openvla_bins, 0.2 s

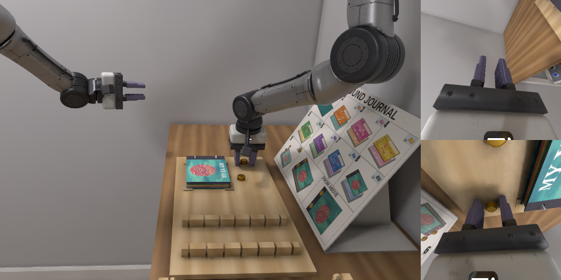R 98 56 994, -5 85 53, -100 -1 -7, 32. L -199 -139 979, 94 -4 34, -6 96 28, 21. Base. Camera 452, 3 -93 -38

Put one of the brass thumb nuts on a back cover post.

128 127 131 111 128 126 88 128 128 128 128 128 128 57 128 128 128
